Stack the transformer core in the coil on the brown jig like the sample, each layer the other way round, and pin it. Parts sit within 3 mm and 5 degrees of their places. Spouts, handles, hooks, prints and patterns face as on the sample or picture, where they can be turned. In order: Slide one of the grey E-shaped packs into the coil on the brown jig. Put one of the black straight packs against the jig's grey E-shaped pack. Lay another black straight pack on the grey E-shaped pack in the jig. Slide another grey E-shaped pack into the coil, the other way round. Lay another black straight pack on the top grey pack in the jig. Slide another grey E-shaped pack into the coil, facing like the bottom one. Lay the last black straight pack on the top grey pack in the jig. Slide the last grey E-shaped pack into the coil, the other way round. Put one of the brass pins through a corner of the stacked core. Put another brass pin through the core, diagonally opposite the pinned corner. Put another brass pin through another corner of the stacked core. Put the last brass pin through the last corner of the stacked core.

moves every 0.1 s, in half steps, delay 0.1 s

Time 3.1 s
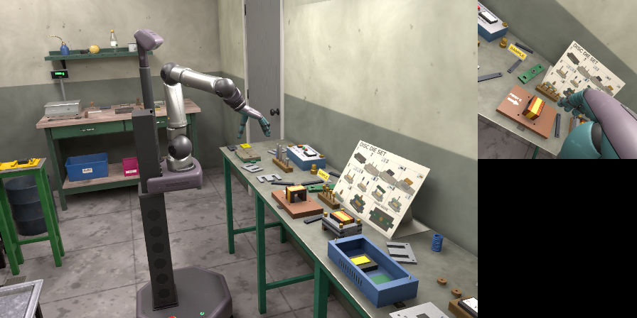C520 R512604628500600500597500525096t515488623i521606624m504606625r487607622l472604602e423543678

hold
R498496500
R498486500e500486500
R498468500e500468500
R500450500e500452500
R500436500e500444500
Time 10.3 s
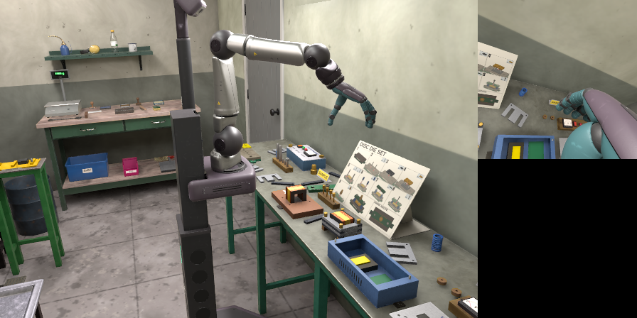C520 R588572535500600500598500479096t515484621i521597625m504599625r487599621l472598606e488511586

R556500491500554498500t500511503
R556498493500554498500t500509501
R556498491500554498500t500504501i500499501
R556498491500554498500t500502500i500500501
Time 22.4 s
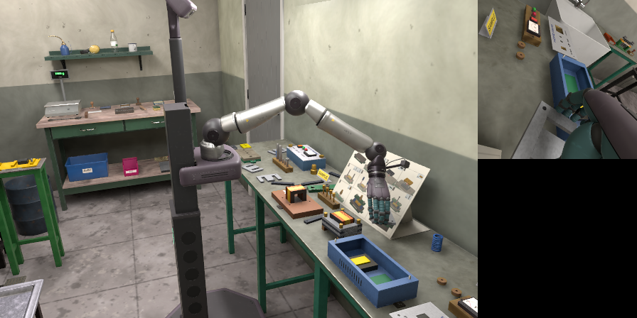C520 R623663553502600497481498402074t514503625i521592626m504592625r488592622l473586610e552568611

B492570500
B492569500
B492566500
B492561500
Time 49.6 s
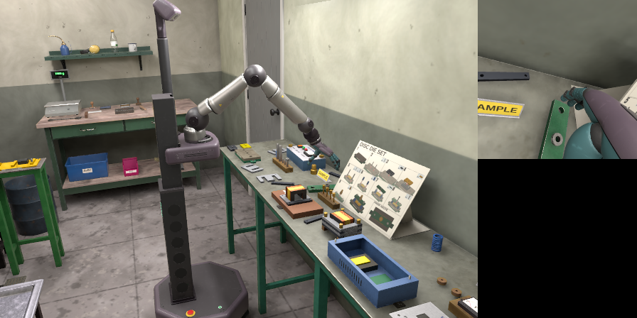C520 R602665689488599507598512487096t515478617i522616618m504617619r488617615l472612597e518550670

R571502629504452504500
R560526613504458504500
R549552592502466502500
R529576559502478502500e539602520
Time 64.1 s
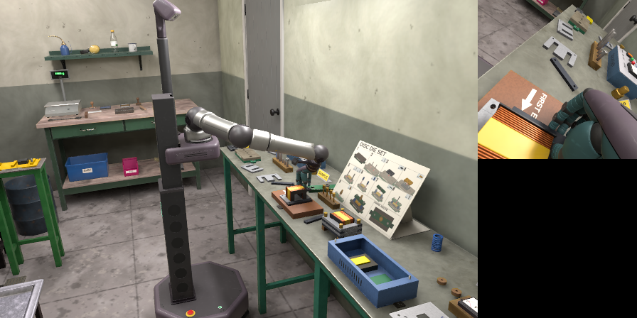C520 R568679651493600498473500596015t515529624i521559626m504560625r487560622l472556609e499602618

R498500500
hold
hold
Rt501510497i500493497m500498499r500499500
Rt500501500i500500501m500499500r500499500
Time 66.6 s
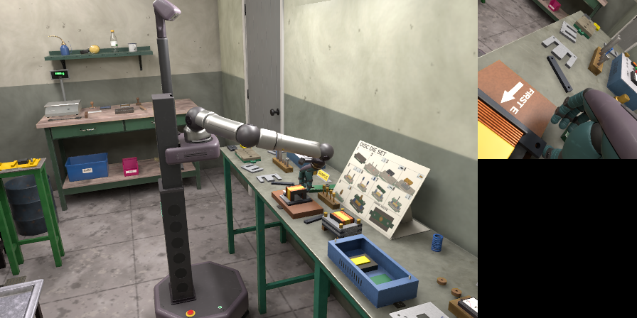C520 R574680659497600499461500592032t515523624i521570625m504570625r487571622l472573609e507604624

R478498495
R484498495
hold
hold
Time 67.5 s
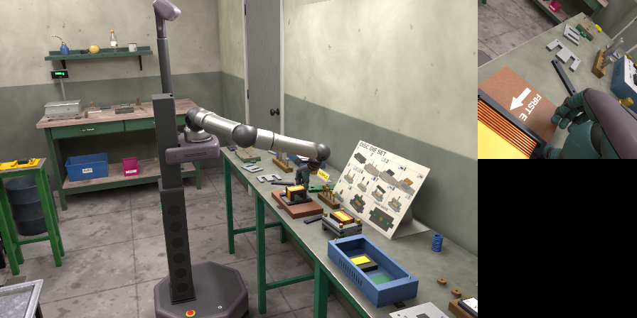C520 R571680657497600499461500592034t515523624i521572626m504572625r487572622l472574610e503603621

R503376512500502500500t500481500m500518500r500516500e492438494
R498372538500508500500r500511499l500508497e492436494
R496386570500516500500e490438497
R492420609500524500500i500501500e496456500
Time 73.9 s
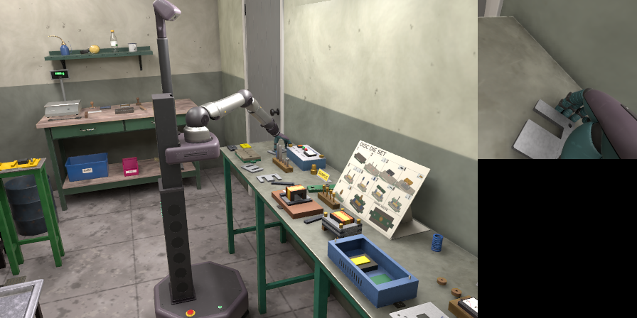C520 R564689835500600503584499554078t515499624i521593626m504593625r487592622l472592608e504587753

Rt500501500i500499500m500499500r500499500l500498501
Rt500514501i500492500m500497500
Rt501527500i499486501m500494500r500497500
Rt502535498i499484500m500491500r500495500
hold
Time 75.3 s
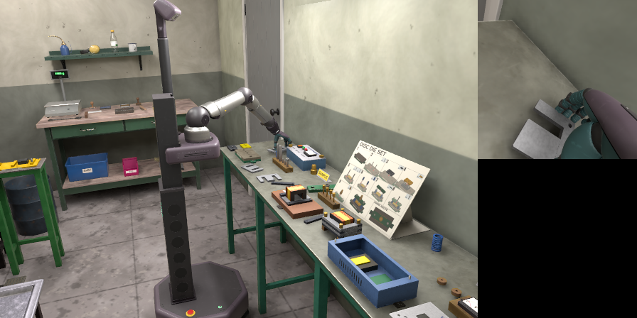C520 R564684834500600503584499554074t515502625i521591626m503592625r487591621l472589609e504583752

R499346478500498500500
R502352454500494500500
R502384418500490500500
R500418386500484502500t499532497m501490499r501495500
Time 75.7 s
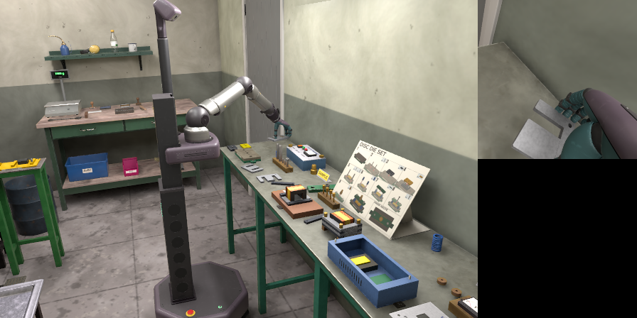C520 R565663832501600503584498555074t516502625i521591626m503592625r487591621l472589609e504567746

R501452362500482502500
R502474350500480502500
R502486346500480502500
R502492346500480500500
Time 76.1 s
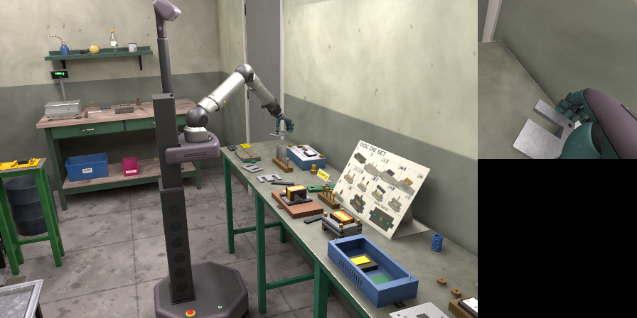C520 R565654814500600503579498562074t515502625i521591626m504591625r488591621l472589609e506551732

R502494344498482500500
R502494344498484500500
R502494344498486502500
R502494344500488502500
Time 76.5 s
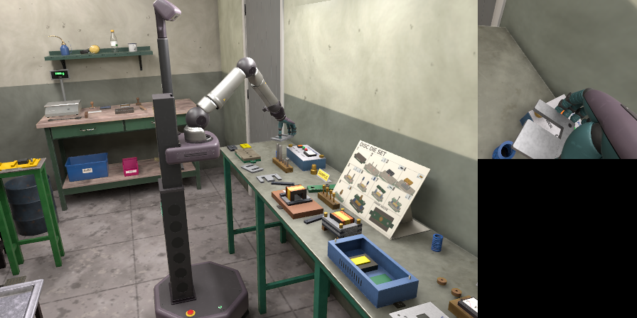C520 R566653790500600503572498569074t515502625i521591626m504591625r488591621l472589609e509542715

R502494344500488502500e530500338
R502494344e523508331
R502494346500492502500e513516327
R502494346e503524326
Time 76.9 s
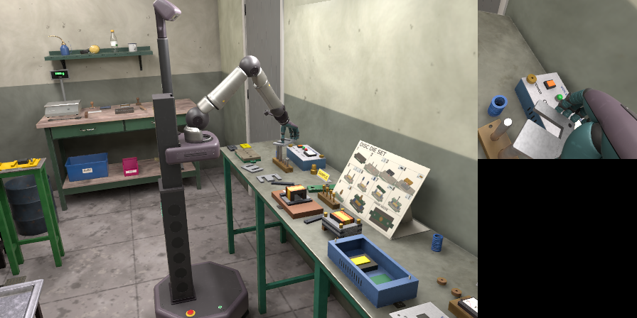C520 R567653766500600503568498574074t515502625i521591626m504591625r488591621l472589609e512540692

R502494346e491532326
R502494344e479538327
R502494344e467544331
R504494344500504500500e456548338
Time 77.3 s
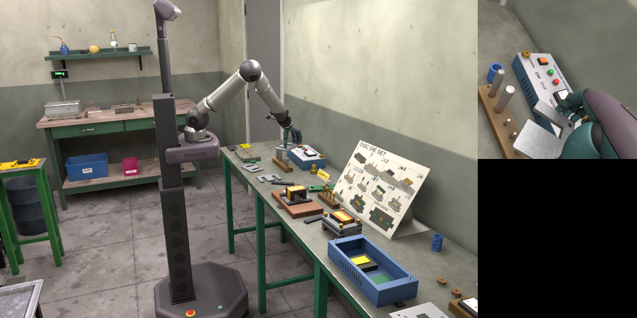C520 R567653743500600503566498575074t515502625i521591626m504591625r488591621l472589609e511543666

R502494344500506500500
R504494344500508500500
R502494346498508502500
R502494346498510502500
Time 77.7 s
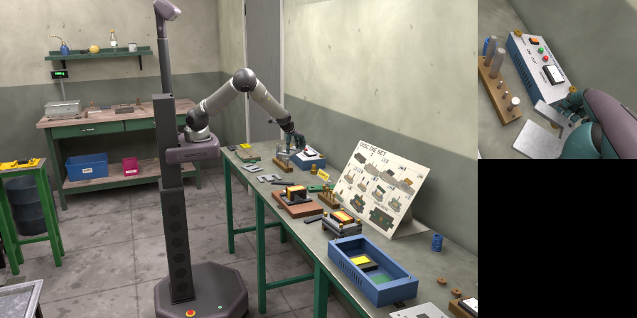C520 R568653718500600504568497574074t515502625i521591626m504591625r488591621l472589609e503550641

R502494346498512502500
R502494346500514502500e417548406
R502494348500518502500e418548416
R502494348500520500500e420544430
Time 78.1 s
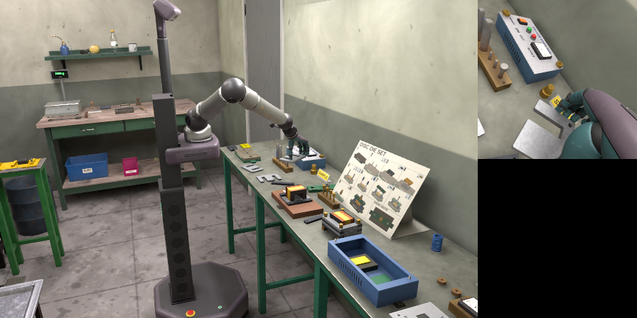C520 R569653695500600503572498569074t515502625i521591626m504591625r488591621l472589609e491557624

R504494346498522500500
R502494348498522500500
R502494348498524500500
R502494348500526502500
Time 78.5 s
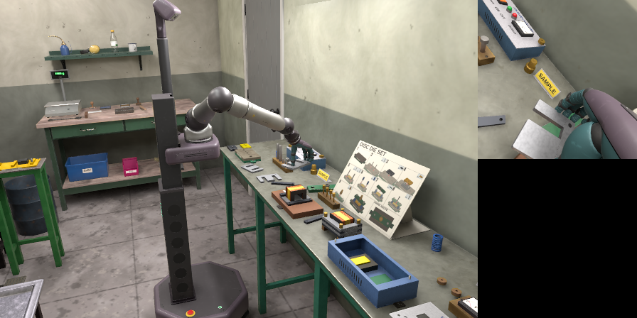C520 R569653671500600503579498561074t515502625i521591626m504591625r488591621l472589609e478564614

R502494348500528502500e440528469
R502494348500530502500
R502494348498530500500
R502498348498532500500
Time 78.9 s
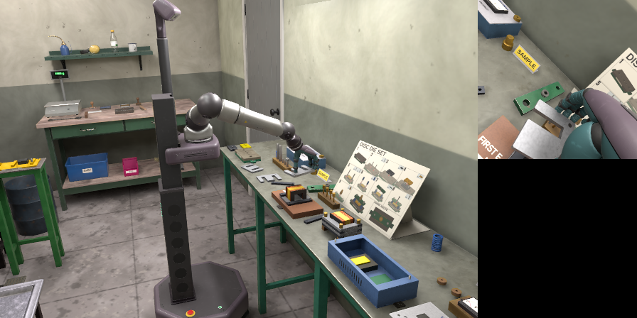C520 R570653647500600504587498549074t515502625i521591626m504591625r488591621l472589609e468568608

R501514356498530500500
R501536370498528500500
R499568406500520500500e501554484
R499594442e509568484
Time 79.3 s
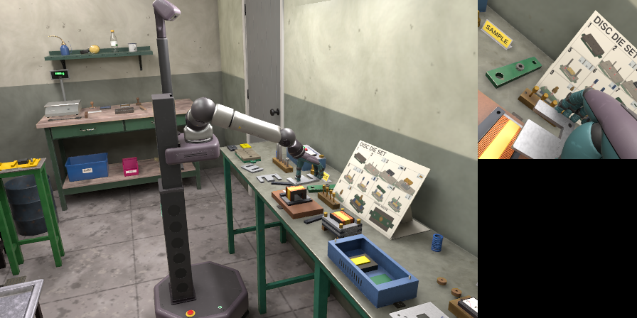C520 R571656624501600504594498534074t515502625i521591626m504591625r488591621l472589609e463572606

R497602476e515568487
R496594498498502502500e522556493
R494574508
R495554512
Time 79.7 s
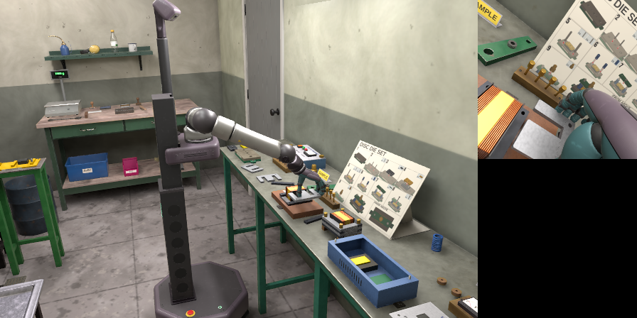C520 R571671617501600504595498530074t515502625i521591626m504591625r488591621l472589609e465583604

R495532510
hold
hold
hold
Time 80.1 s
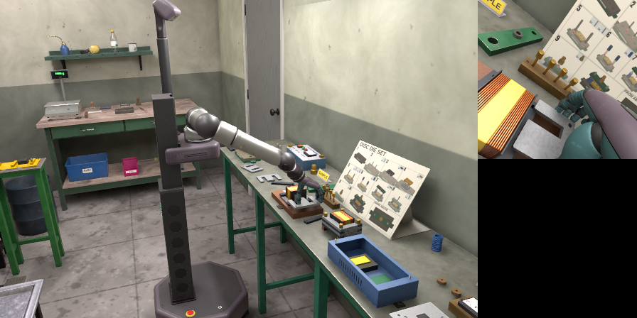C520 R571679618501600503596498529074t515502625i521591626m504591625r488591621l472589609e467586603

hold
hold
hold
R496492504
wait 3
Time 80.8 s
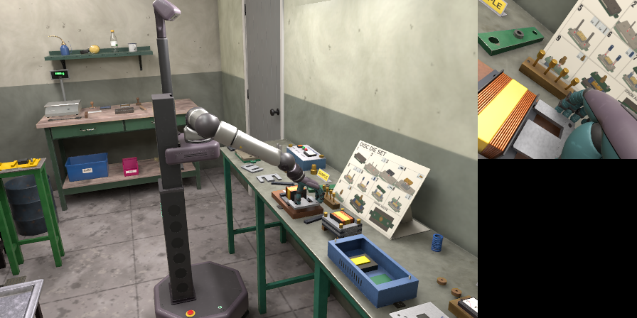C520 R570679618501600503596498529074t515502625i521591626m504591625r488591621l472589609e467586603

R498492502
Ri500483500r499494501
hold
hold
R496496508502500502500
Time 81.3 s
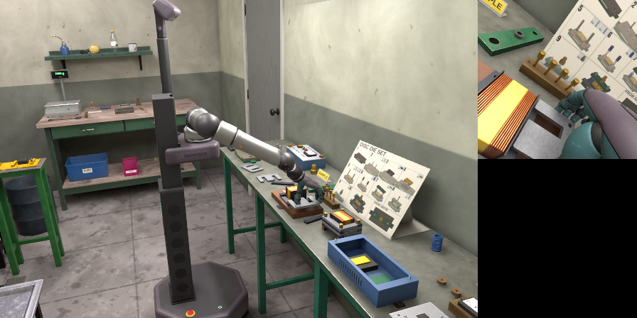C520 R570679619501600503596498529074t515502625i521591626m504591625r487591622l472589609e467586603

R495498516502498504500r500495500
R493498524
R490498531
R488496537
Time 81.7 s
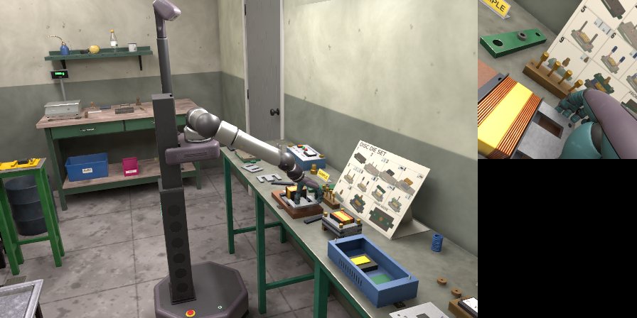C520 R570679621500600504595499530074t515502625i521591626m504591625r487591622l472589609e467586604

R486496541500500502500
R488496537
R490496531
R491496520
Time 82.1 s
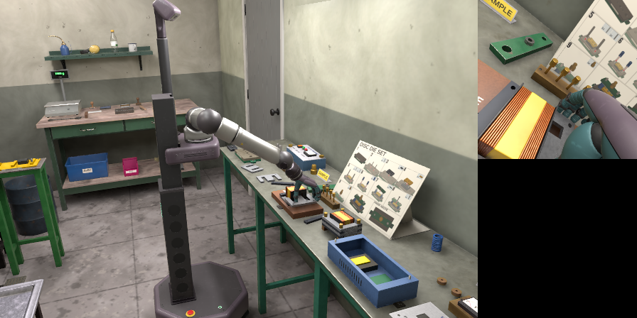C520 R568680627499600504595499530074t515502625i521591626m504592625r487591622l472589609e468582605

hold
hold
hold
hold
hold
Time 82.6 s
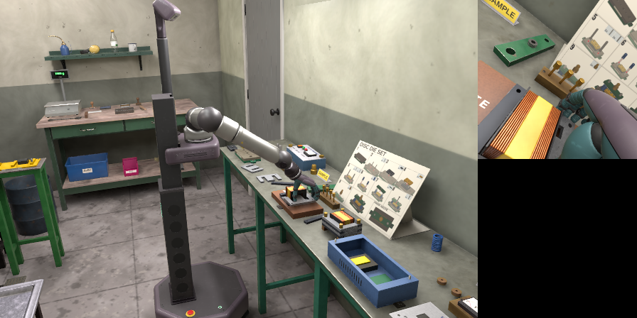C520 R568680628499600504595499530074t515502625i521591626m504591625r487591622l472589609e469581605

R498500502500500500500t500524499i500487500m500493499r501496500
R500500502t500508500i500496500m500497500r500499500
R500498502t500499500i500501500m500501500r500501500l500501500
R500496502t500497500i500503500m500503500r499503500
R498488502498502498500t500496500i500505500m500505500r500505500l500504499
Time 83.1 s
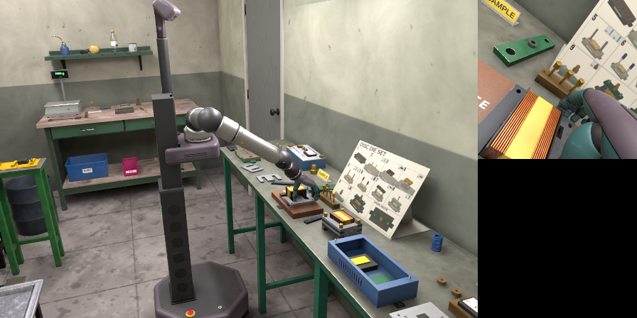C520 R568680628500600504595499530077t515500625i521592626m504592625r487592622l472589609e469581605

R496480500r500504500
R498474496t500499500m500504500r500504500l500507497
R503474490t500499500i500501500l500507497
R521480479i500501500r500502500
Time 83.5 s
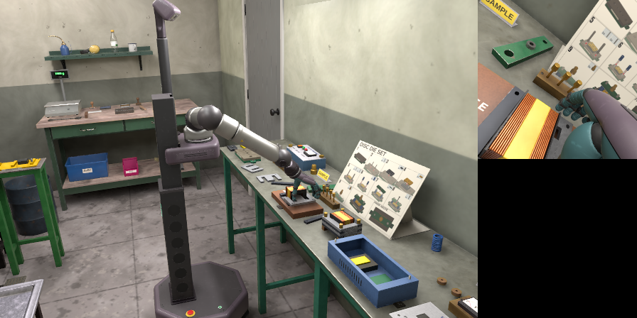C520 R568678628500600504596499529085t515496624i521597626m504597625r487597622l472594608e469579605

R536488468i500501500
R550498459
R554506455e524556497
R542516462
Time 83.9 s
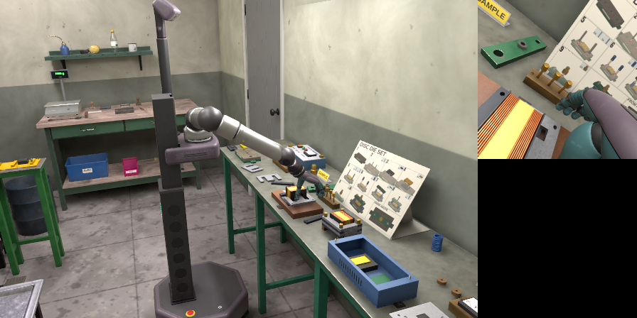C520 R572676624500600503596499529087t515496624i521598626m504598625r487599622l472599605e470581605

R527524475
R510524493498500498500
R499516510
R491510524
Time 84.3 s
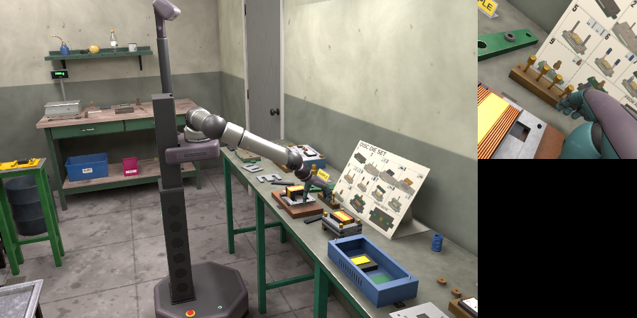C520 R578679619500600504596499529087t515496624i521598626m504598625r487599622l472599605e473589605

R488504533
R488500535
R488498537
R490498531t503499500
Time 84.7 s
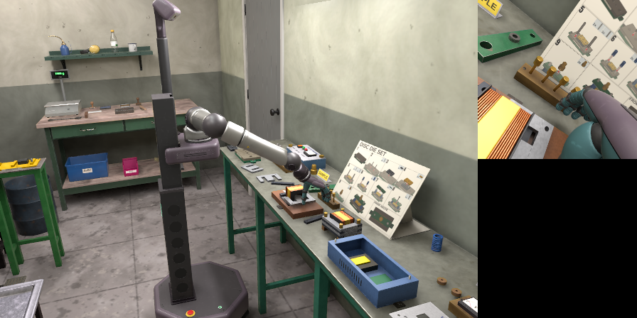C520 R577680623501600503596498530087t512496624i521598626m504598625r487599622l472599605e474587605

R491498524t504499500
R493498518
R493498512t504500500
R494498508
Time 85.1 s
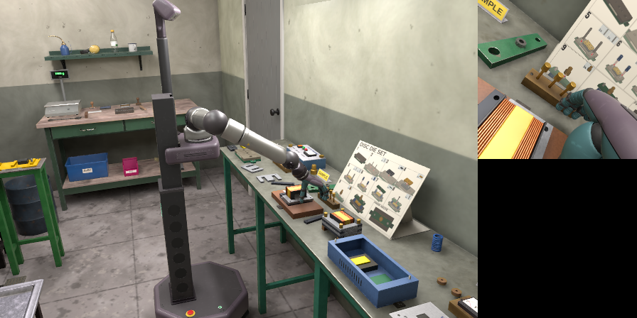C520 R576680627501600503596498530088t514495624i521598626m504598625r487599622l472599605e475584606

hold
hold
hold
R500472498t501513500i500489500m500488500r501489500l501490504
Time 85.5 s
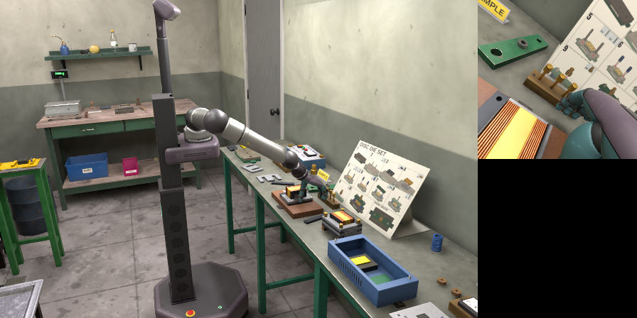C520 R576680627501600503596498530088t515495624i521598626m504598625r487599622l472599605e475583606

R502444494500502500500t500513500
R501414488500508500500t500512500i500490500m500488500r500489500l500490503
R497404482500518500500t499512500i500489500m500488500r500489500l500486501
R497424474500530502500t500512500i500489500m500488500r500488500l500488500e491414524
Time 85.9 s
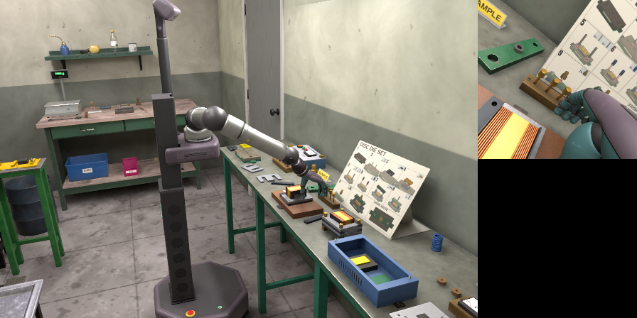C520 R576674627501600503596498528064t515507624i521587626m504586625r488588622l473589609e474579607

R494454468500540502500t500511500i500489500m500488500r500488500l500490499
R494480464500546502500t500508500i500495500m500495500r500495500l500496500
R496492460500550500500t500502500i500494500m500496500r500495500l500497500
R494496460500550500500t500503500l500498500
